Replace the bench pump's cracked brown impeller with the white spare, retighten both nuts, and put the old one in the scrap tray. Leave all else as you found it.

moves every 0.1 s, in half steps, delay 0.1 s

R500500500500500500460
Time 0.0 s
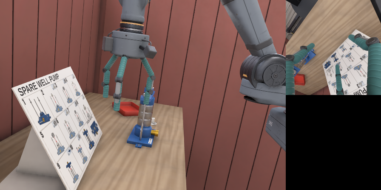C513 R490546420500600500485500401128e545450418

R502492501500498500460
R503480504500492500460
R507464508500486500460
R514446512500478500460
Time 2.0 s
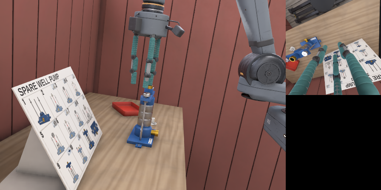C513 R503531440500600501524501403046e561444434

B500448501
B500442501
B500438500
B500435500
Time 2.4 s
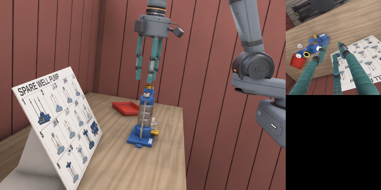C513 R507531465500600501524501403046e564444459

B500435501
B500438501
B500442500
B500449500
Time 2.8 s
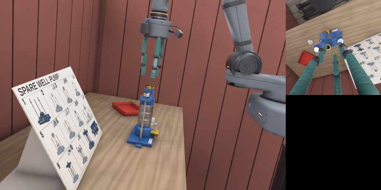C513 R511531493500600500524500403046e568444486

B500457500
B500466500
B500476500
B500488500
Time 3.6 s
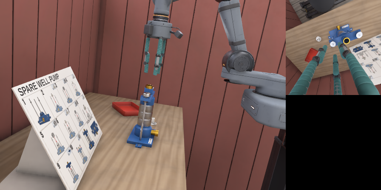C513 R513531508500600500524500403046e571444502

hold
hold
hold
R501520503
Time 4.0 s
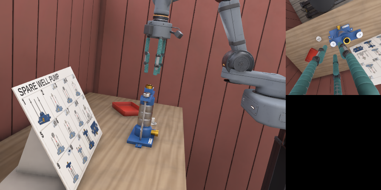C513 R514531508500600500524500403046e571444503

R499542506
R498558508
R498564504
R500554500
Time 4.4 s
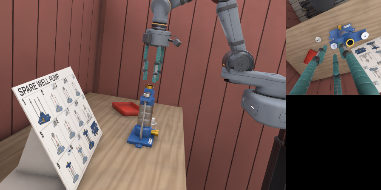C513 R513543510501600500524500403046e567445504

R500536500
R500520500
R500512500
hold
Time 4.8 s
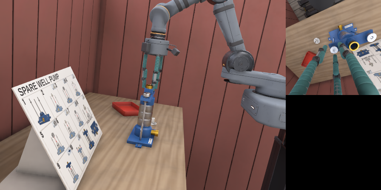C513 R513549510500600500524500403046e565446504

hold
hold
R500500500500500500472
hold
hold
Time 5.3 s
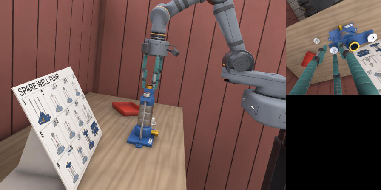C513 R513549510500600500524500403042e565446504

hold
hold
hold
hold
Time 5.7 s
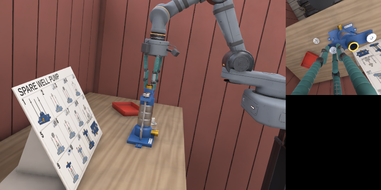C513 R513549509500600500524500403029e565446504

hold
hold
hold
R502500501500484500500
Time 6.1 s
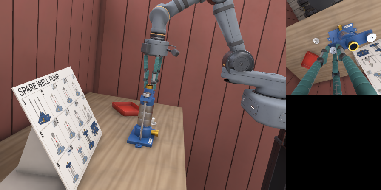C513 R513549509500600500524500403028e565446504

R500500500500464500500
R501500498500436500500
R500498500500410500500
R500498500500400500500
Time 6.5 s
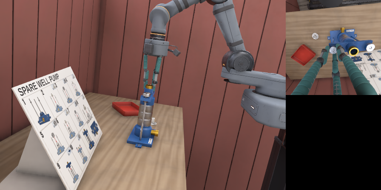C513 R513549509500600500565500424028e565447505

R500498500500398500500
R500498500500398500500
R500500500500398500500
R501500498500398500500
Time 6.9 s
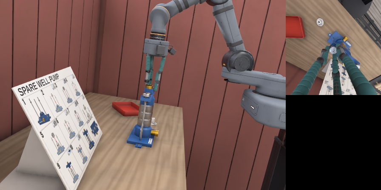C513 R513549509500600500600500491028e565447507

R501500498500396500500
R500498500500398500500
R500498500500404500500
R500500500500440500500
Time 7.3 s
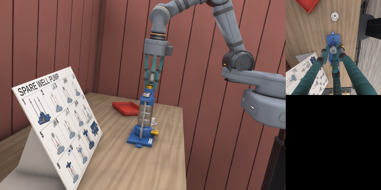C513 R513549509500600500574500567028e566448508

hold
hold
hold
R500498500498504499510
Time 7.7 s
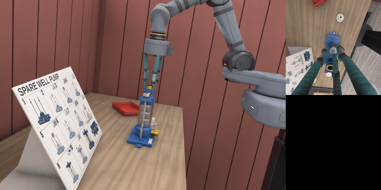C513 R513549509500600500572500569028e566448509

R500498500498512499508
R500500500500548500500
R501500498500586500500
R501500498500602500500
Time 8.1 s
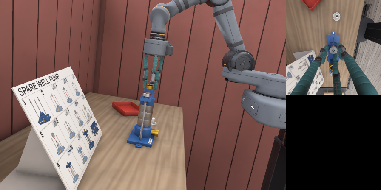C513 R513549509500600500592500540036e565447508

R500500500500604500500
R500500500500604500500
R500500500500604500500
R500500500501604498500
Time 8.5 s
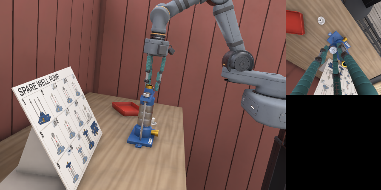C513 R513549509499600499593500463036e565447506

R500500500501604498500
R500500500500604500500
R500500500502604501500
R500500500502602501500
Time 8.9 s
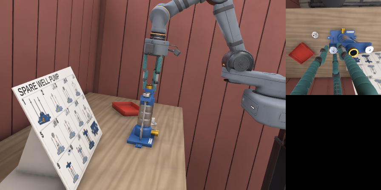C513 R513549509500600500538500408036e565446504

R500500500500604500500
R500500500500604500500
R500500500500604500500
R500500500500606500500
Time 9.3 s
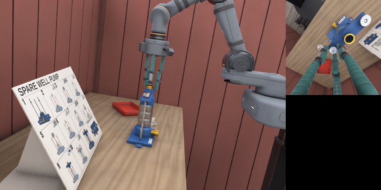C513 R513549509500600500461500408036e564446501

R500500500500606500500
R500500500500604500500
R500500500501604498500
R500500500501604498500
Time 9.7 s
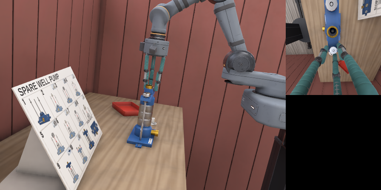C513 R513549509500600500406500465036e564446499

R498500499502604501500
R500500500502602501500
R501500498500604500500
R500500500500604500500
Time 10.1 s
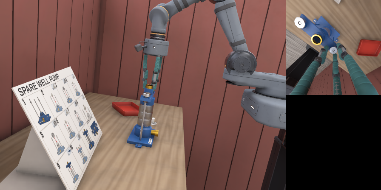C513 R513549509500600500409500542036e563447496

R500500500501604498500
R500500500501606498500
R500500500502598501487
R500500500502564501500
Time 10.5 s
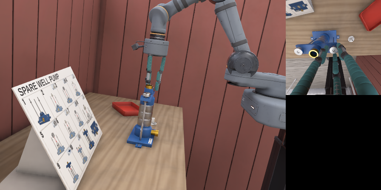C513 R513549509500600500465500594036e563447494

R500500500500518500500
R500500500500460500500
R501500498500416500500
R500500500500396500500
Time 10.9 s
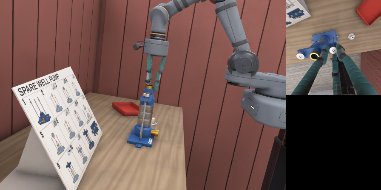C513 R513549509500600500446500584029e563447494

R500500500500394500500
R500500500500394500500
R500500500500394500500
R500500500500394500500
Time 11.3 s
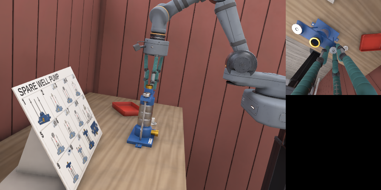C513 R513549509500600500402500519028e563446497

R500500500500394500500
R500500500500394500500
R500500500500394500500
R500500500500394500500
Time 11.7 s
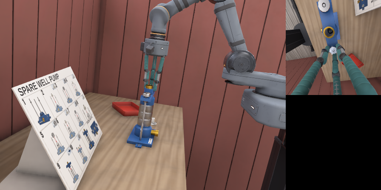C513 R513549509500600500418500442028e564446499

R500500500500394500500
R500500500500396500500
R500500500500396500500
R500500500500394500500
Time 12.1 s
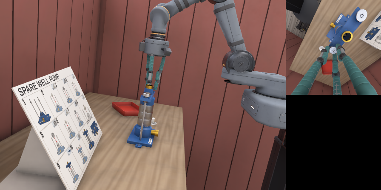C513 R513549509500600500485500401028e565446502

R500500500500394500500
R500500500500394500500
R500500500500396500500
R500500500500396500500
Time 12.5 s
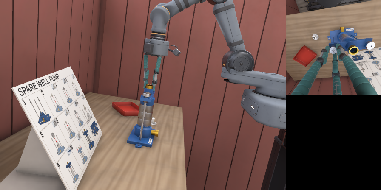C513 R513548509500600500561500421028e565446504

R500500500500394500500
R500500500500394500500
R500500500500394500500
R500500500500394500500
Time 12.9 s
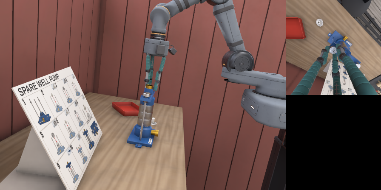C513 R513548509500600500599500490028e565447507

R500500500500396500500
R500500500500396500500
R500500500500402500500
R500500500500438500500
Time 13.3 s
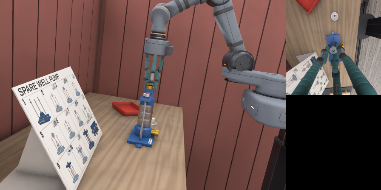C513 R513548509500600500578500563028e566448509

hold
hold
hold
R501500498500504500510
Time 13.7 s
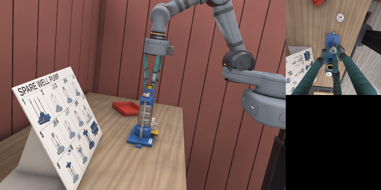C513 R513548509500600500572500569028e566448509

R501500498500512500507
R501500498500546500500
R500500500500582500500
R500500500500600500500
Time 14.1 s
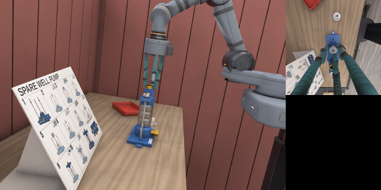C513 R513548509500600500591500541035e566447508

R500500500500602500500
R500500500500602500500
R500500500501600498500
R500500500501602498500
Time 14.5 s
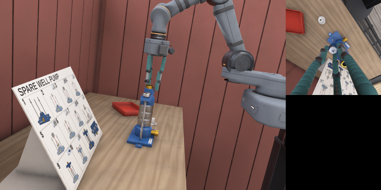C513 R513548509500600500594500465035e565447506

R500500500500602500500
R500500500500602500500
R500500500500602500500
R500500500500600500500
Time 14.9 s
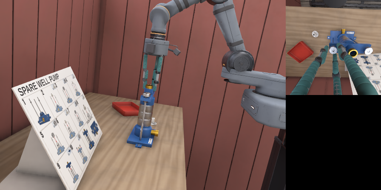C513 R513548509500600500543500409035e565446504

R500500500502602501500
R500500500502600501500
R500500500500602500500
R500500500500602500500
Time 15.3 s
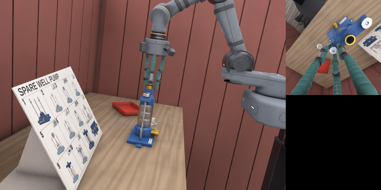C513 R513548509500600500467500406035e565446502

R500500500500600500500
R500500500500600500500
R500500500500600500500
R498500499501602498500
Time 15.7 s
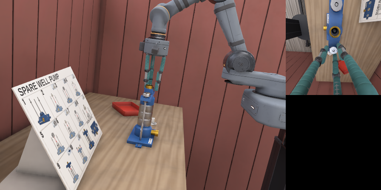C513 R513548509500600500410500456035e564446499

R498500499501602498500
R500500500502600501500
R500500500502600501500
R500498500500602500500
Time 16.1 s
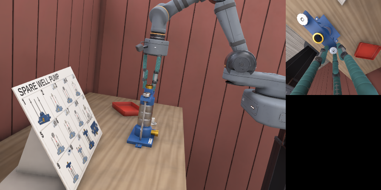C513 R513548509500600500405500532035e563446496

R500500500500594500488
R500500500501560498500
R500500500501518498500
R500500500502462501500
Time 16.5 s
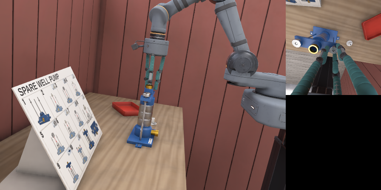C513 R513548509501600500429501571029e563447495

R501500498500418500500
R501500498500398500500
R500500500500396500494
R500500500500396500500
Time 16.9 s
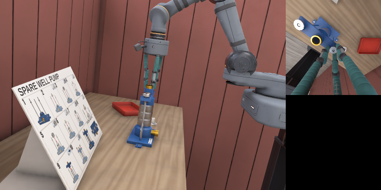C513 R513548509500600501400500509028e564446497

R500500500500398500500
R501500498498398499500
R501500498498396499500
R501500498498398499500
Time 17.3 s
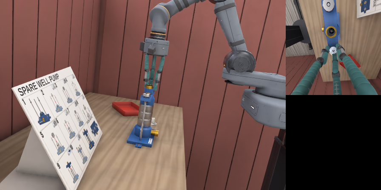C513 R513548509500600501424500435028e564446499

R501500498498398499500
R501500498498398499500
R501500498498398499500
R501500498498398499500
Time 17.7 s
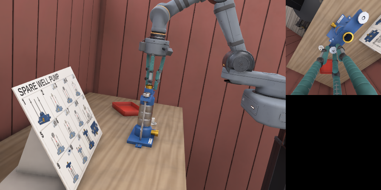C513 R513548509500600500491500400028e565446502

R501500498500398500500
R501500498500398500500
R501500498498396499500
R500500500498398499500
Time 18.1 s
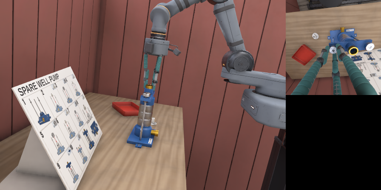C513 R513548509500600500564500424028e565446505

R501500498500398500500
R501500498500396500500
R501500498500398500500
R500500500500398500500
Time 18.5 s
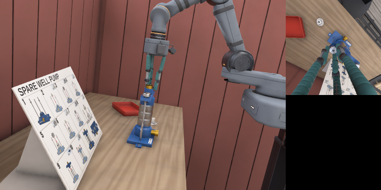C513 R513548509500600500600500491028e566447507

R500500500500398500500
R501500498500398500500
R501500498500404500500
R501500498500440500500
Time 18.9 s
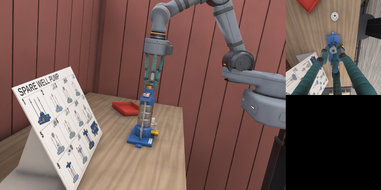C513 R513548509500600500578500563028e566447508

hold
hold
hold
R500500500500504500510
R500500500500514500508
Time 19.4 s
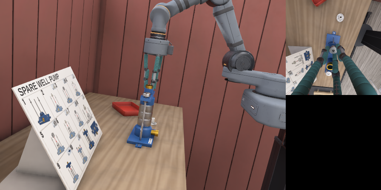C513 R513548509500600500572500570028e566447509

R500500500500548500500
R500500500500584500500
R500500500500600500500
R500500500500602500500
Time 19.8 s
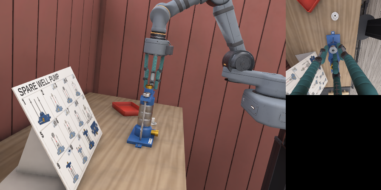C513 R513548509500600500595500532036e566447508

R500500500500600500500
R500500500501600498500
R500500500501602498500
R500500500500602500500
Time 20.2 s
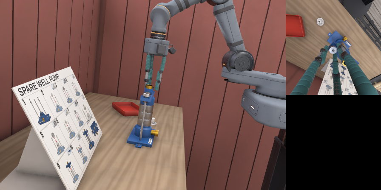C513 R513548509500600500590500457036e565447506

R500500500500602500500
R500500500500602500500
R500500500502602501500
R500500500502602501500
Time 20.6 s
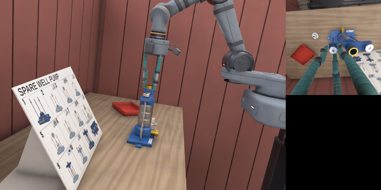C513 R513548509500600500533500406036e565446503

R500500500500600500500
R500500500500600500500
R500500500500602500500
R500500500500602500500
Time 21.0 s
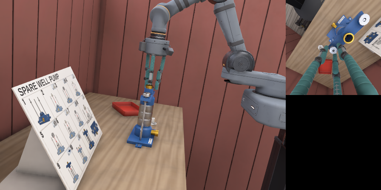C513 R513548509500600500458500409036e565446501

R500500500500602500500
R500500500500600500500
R498500499501602498500
R498500499501602498500
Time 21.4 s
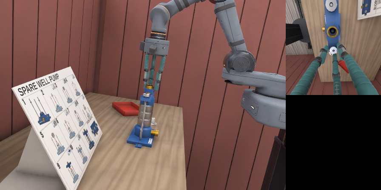C513 R513548509500600500406500465036e564446498

R500500500502600501500
R500500500502600501500
R500500500500600500500
R500500500500594500487
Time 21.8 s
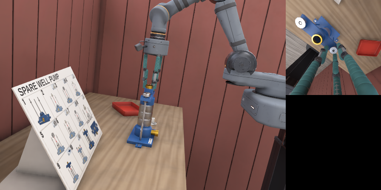C513 R513548509500600500409500540036e563446496

R500500500501562498500
R500500500501518498500
R500500500500462500500
R501500498499418502500
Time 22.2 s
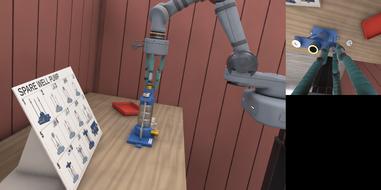C513 R513548509501600500426501568029e563447495

R501500498500400500500
R501500498500396500494
R501500498500396500500
R501500498500398500500
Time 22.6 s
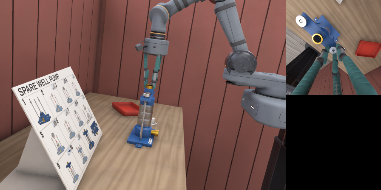C513 R513548509500600500400500498028e564446497

R501500498498398499500
R500500500498398499500
R501500498498398499500
R501500498498398499500
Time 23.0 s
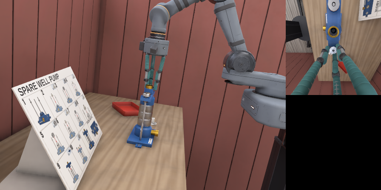C513 R513548509500600501430500428028e564446500

R501500498498398499500
R501500498498398499500
R500500500498398499500
R500500500498398499500
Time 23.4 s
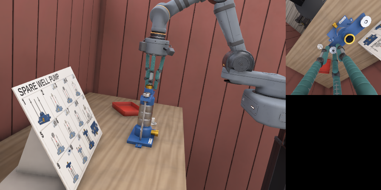C513 R513548509500600500501500400028e565446503

R500500500500398500500
R501500498500396500500
R501500498500398500500
R500500500500398500500
